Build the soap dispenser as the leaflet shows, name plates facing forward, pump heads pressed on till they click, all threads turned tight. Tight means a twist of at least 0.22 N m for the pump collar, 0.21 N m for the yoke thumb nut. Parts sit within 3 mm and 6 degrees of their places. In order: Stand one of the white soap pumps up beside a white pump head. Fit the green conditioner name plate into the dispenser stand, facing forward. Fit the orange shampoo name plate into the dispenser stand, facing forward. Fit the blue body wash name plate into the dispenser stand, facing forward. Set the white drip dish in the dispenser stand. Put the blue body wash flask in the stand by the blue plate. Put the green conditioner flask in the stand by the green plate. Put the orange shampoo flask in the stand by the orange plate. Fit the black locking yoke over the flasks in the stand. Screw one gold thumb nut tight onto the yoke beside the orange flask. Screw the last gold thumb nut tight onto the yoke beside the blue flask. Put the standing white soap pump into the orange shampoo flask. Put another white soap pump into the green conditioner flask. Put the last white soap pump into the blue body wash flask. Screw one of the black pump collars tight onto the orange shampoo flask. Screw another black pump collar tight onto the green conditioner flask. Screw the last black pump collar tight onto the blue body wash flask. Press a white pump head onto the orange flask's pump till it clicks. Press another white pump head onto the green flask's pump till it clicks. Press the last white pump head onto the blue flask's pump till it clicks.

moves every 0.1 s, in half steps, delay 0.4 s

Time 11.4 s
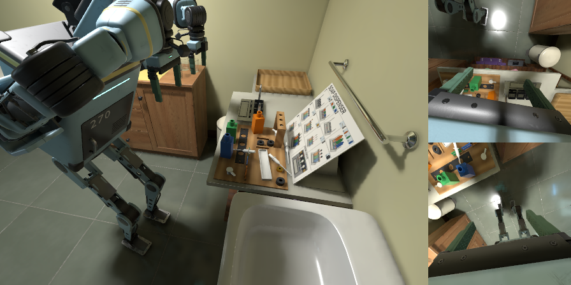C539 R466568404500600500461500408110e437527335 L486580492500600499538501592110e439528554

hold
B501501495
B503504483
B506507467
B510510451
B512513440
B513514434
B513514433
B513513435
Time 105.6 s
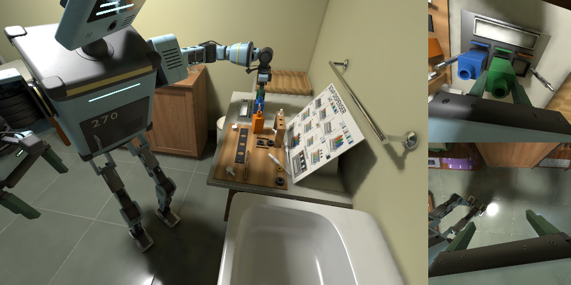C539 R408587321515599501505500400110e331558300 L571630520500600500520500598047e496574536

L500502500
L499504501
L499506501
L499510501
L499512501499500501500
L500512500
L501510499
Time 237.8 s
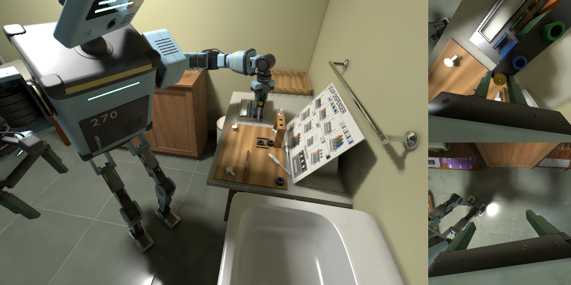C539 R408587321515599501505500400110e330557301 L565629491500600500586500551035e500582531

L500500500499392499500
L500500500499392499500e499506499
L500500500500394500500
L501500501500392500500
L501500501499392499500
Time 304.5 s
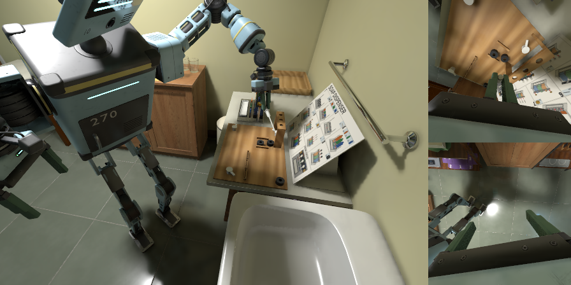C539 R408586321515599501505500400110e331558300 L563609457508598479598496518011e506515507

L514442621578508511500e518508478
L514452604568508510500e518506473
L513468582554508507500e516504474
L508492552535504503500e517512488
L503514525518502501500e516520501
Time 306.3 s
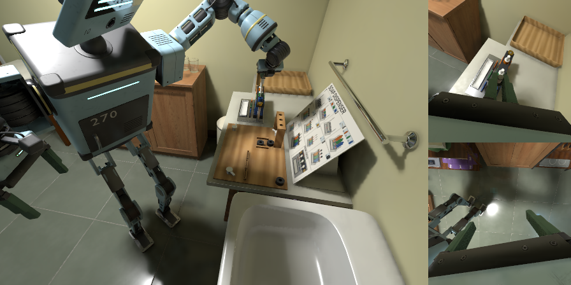C539 R408587321515599501505500400110e331558300 L567594504496570571600500506011e512515496

L500510500
L500510500
L499508499
hold
L500500500
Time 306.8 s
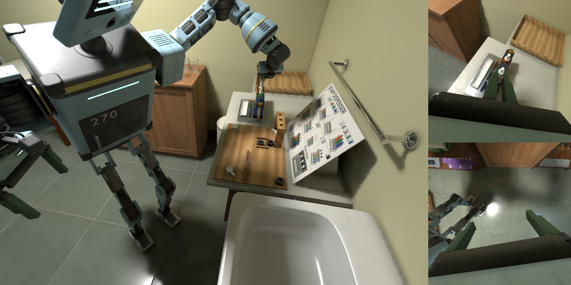C539 R408587321515599501505500400110e331558300 L568596504496570571600499506011e513516496

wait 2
L500506500
L500516500
L500534500
L500550500
L500556500
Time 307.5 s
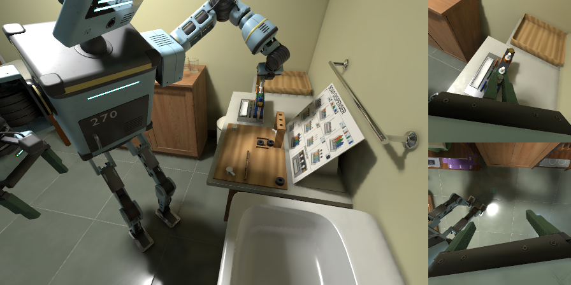C539 R408587321515599501505500400110e331558300 L568597504496570571600499506011e514517496

L499552501
L500538500
L500524500
hold
hold
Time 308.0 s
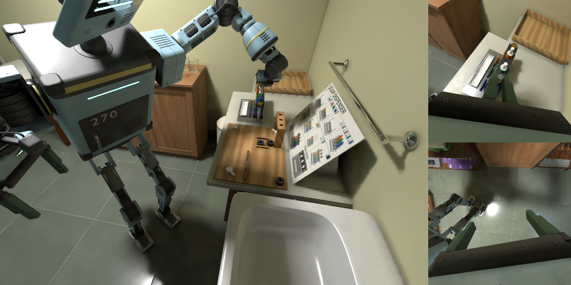C539 R408587321515599501505500400110e331558300 L568609504496570572600500506011e518524495

hold
hold
hold
L500502500
hold
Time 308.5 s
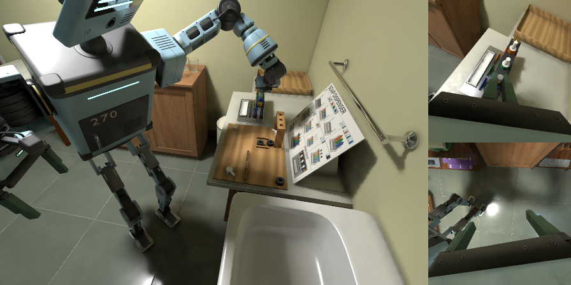C539 R408587321515599501505500400110e331558300 L568613504496570571600499506011e519525495

L501506501
L501508501
L501510501
L500510500
L500510500
L500510500
L500510500e504502493
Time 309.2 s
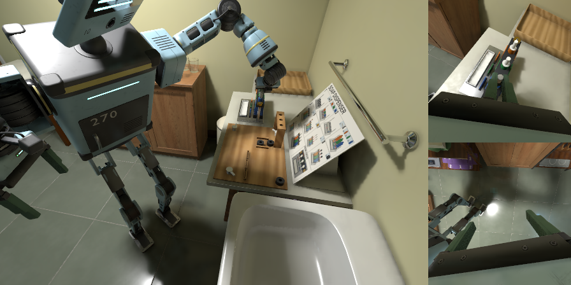C539 R408587321515599501505500400110e331558300 L568614504496570571600499506011e520527495

L500510500
L500510500
L500510500
L500510500
L500512500
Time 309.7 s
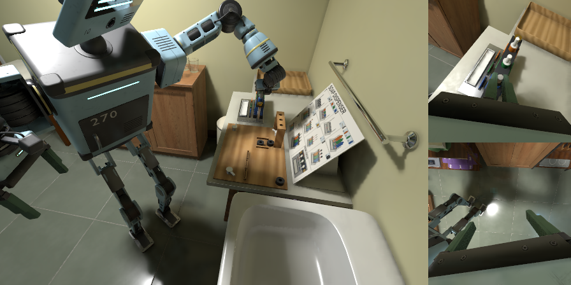C539 R408586321515599501505500400110e331558300 L568617504496570572600499506011e521528494

L500512500
L500510500
L500508500
L500508500
L500508500
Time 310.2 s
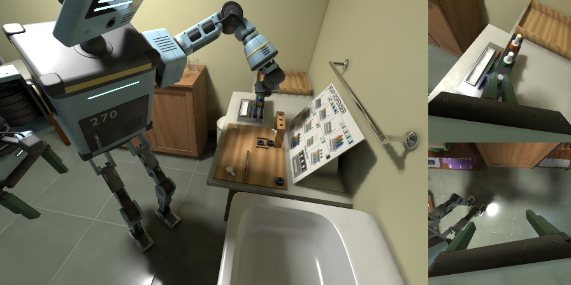C539 R408587321515599501505500400110e331558300 L568620504496570572600499506011e522530493

hold
L500502500
hold
hold
hold
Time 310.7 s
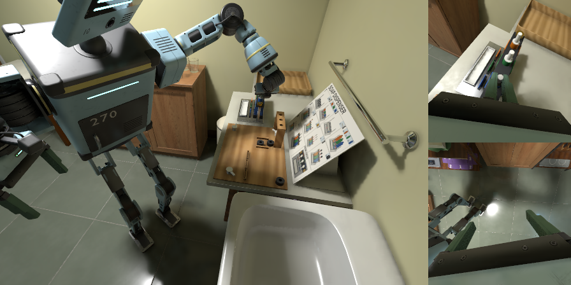C539 R408587321515599501505500400110e331558300 L568621504496569572600499506011e522530493

hold
hold
L500502500500500500513
hold
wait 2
L500498500
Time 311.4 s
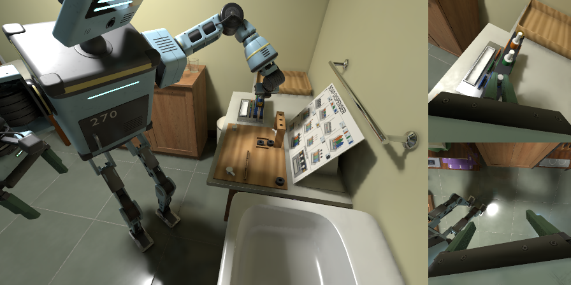C539 R408587321515599501505500400110e331558300 L568621504496570572600499506011e522530493

L500496497
L501490493
L500476486
L500466480497494494500
L498464473494482486500
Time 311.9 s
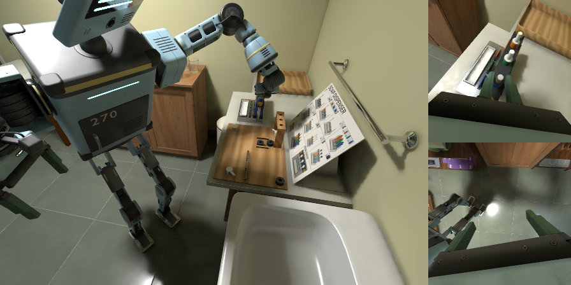C539 R408587321515599501505500400110e331558300 L568621504496570572600499506024e522530493

L496476466491470475503
L495500456486456459500
L493520449485446452500
L492528445482440452500e504502493
L492530445481438454500e504502490
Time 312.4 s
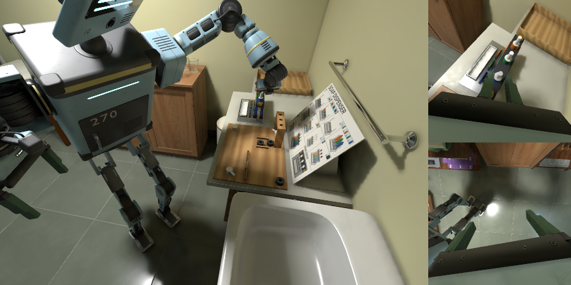C539 R408587321515599501505500400110e331558300 L568614498495573568598489518027e520526493

L490530444481436454500
L492530445482434458504
L493530446482432461500
L493532444481430462500
L492530442479430467500
